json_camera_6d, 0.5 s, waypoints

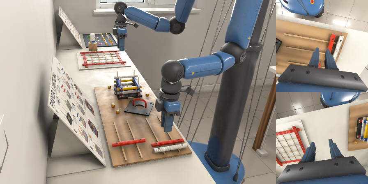R -101 -261 1437, -4 89 46, 26 45 -85, 45. L 106 128 913, -4 88 47, 26 46 -85, 22. Base. Camera 611, 3 -88 -47
{"right": {"position": [-0.101, -0.261, 1.437], "rotation": [0.966, -0.089, 0.244, 0.257, 0.454, -0.853], "gripper": 0.045}, "left": {"position": [0.106, 0.128, 0.913], "rotation": [0.965, -0.093, 0.247, 0.261, 0.464, -0.846], "gripper": 0.022}, "base": [0.000, 0.000, 0.000]}

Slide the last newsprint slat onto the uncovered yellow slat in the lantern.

{"right": {"position": [-0.101, -0.261, 1.437], "rotation": [0.966, -0.089, 0.244, 0.257, 0.455, -0.853], "gripper": 0.045}, "left": {"position": [0.127, 0.173, 0.870], "rotation": [0.964, -0.092, 0.248, 0.262, 0.457, -0.850], "gripper": 0.022}, "base": [0.000, 0.000, 0.000]}
